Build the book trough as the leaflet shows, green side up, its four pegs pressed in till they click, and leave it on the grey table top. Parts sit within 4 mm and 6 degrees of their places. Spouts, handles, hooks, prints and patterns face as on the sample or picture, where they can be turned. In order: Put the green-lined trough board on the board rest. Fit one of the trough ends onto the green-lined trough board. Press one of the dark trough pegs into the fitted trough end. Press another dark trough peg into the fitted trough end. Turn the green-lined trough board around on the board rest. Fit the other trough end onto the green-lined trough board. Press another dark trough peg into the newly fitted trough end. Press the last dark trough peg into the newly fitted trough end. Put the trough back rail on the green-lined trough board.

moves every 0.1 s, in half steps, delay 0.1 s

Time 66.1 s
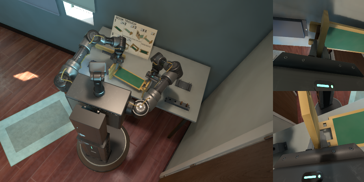C562 R557878455470580447413500549011e591786440 L486874495487593465587494451011e443782496

hold
hold
hold
R485498506502500502500
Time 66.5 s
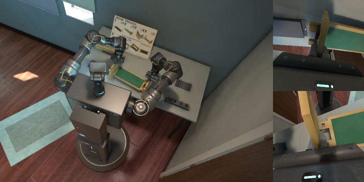C562 R556878455470580447413500549011e590786440 L486874495487593465587494451011e443782496

R479498512
R470498517
R468498519
R468498519
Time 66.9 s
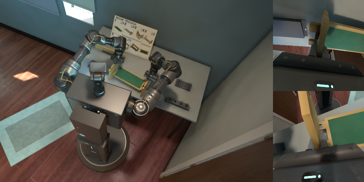C562 R553878456471580447413501549011e588787442 L486874495487593465587494451011e443782496

R470498515
R474498513
R479498512
R483496510
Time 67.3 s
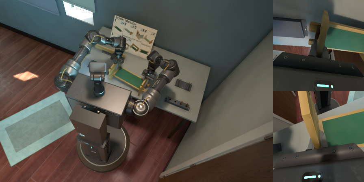C562 R549878459471580447413501549012e585787444 L486874495486593465587494451011e444782495

hold
R496496502
R505498494
R507498495
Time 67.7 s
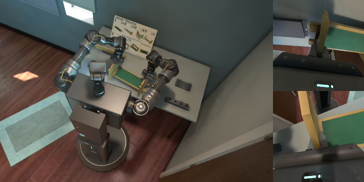C562 R549878459471580447413501549011e584787445 L486874495486593465587494451011e443782496

hold
hold
hold
hold
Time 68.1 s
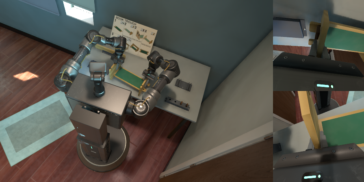C562 R550878459470580448413500549011e586787444 L487874495487593465587493451011e443782496

hold
R498502500 L504500496498500496500
R498506500 L504504496500500498500
R498512500502502500500 L504514496502500502500
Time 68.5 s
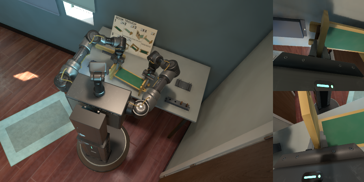C562 R550878458470580448413500549011e586788444 L487875495487593465587493451011e443783496

R496514500 L504518496504500504500
R496514500504500500500 L502518496504500504500
R496510500504500500524 L502516496504500504520
R496504500
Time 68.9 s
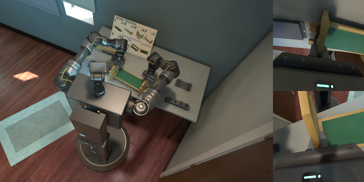C562 R550881458471581449413500550011e586789443 L487878495484593468587498450011e446785495

hold
hold
hold
hold
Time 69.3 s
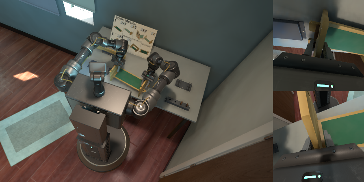C562 R549882458470581450413499550035e587790443 L487879494484593468587498450031e447785494

R502498500 L500498500
R504492504 L502488502
R507480513 L503474508
R511464523 L508450517
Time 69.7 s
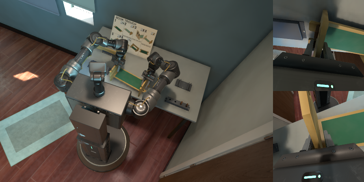C562 R550881459470581450413499550035e587789443 L488878495484593468587498450031e447785494

R519448530 L513430524
R525442531500502500500e477446511 L515422526500502498500e521444478
R529446525500506500500e481446504 L511430523500506496500e514440479
R537456508500512500500 L504448519503514492500
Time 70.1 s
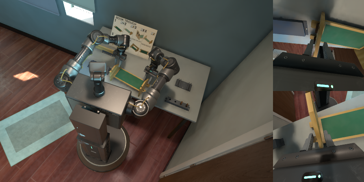C562 R554871465470581450414499550035e583782445 L490864499484594468586498450031e450777491

R547470489500518500500 L497468512504522486500
R558486468500526500500 L491486507504528482500
R561494455500532500500 L490498503506532481500
R566498449498534500500 L486502502506534479500
